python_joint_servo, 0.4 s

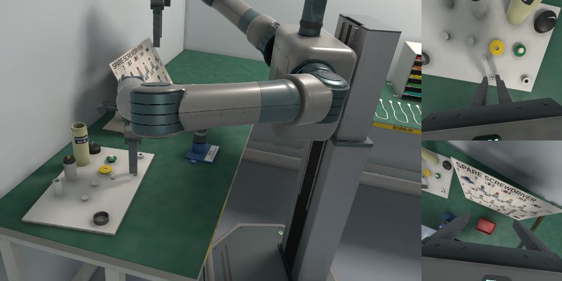R joints 117 60 -90 110 -69 107 -127, 507 -362 326, 0 0 -100, 0 -100 0, 128. L joints 95 27 -107 108 -91 75 -92, 556 87 42, 0 0 -100, 13 -99 0, 23. Torso joints 612. Camera 440 1066 701, -10 -87 -49, -99 7 8
right.servo_j([2.037, 1.050, -1.563, 1.912, -1.205, 1.873, -2.222])
right.gripper.move(0.128)
left.servo_j([1.653, 0.465, -1.860, 1.884, -1.585, 1.308, -1.599])
left.gripper.move(0.023)
torso.move(0.612)

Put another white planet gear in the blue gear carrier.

left.servo_j([1.625, 0.459, -1.873, 1.875, -1.616, 1.290, -1.595])
